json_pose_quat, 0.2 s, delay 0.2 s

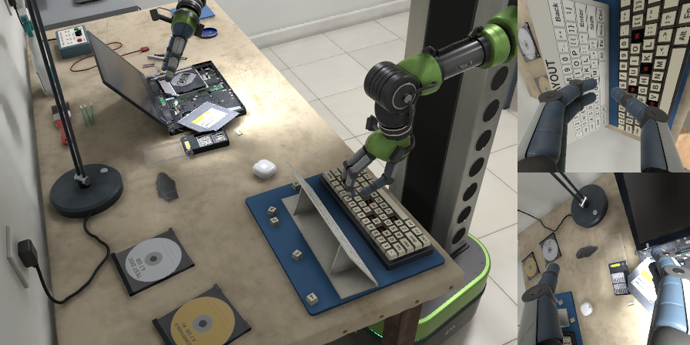R 508 -365 222, 56 7 -83, -39 -86 -33, 126, tips 0 -75 146, 12 74 147, -12 74 147. L 367 153 110, 45 -20 -87, -80 34 -49, 21, tips 0 20 146, 12 -18 146, -12 -18 147. Base. Camera 943 698 824, -41 -65 -64, -81 58 -7
{"right": {"position": [0.508, -0.365, 0.222], "rotation": [0.108, -0.924, 0.244, -0.274], "gripper": 0.126, "thumb": [0.000, -0.075, 0.146], "index": [0.012, 0.074, 0.147], "middle": [-0.012, 0.074, 0.147]}, "left": {"position": [0.367, 0.153, 0.110], "rotation": [0.137, -0.534, 0.807, -0.212], "gripper": 0.021, "thumb": [0.000, 0.020, 0.146], "index": [0.012, -0.018, 0.146], "middle": [-0.012, -0.018, 0.147]}, "base": [0.000, 0.000, 0.000]}

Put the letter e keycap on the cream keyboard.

{"left": {"position": [0.397, 0.113, 0.140], "rotation": [0.175, -0.613, 0.698, -0.327], "thumb": [0.000, 0.019, 0.145], "index": [0.012, -0.017, 0.147]}}
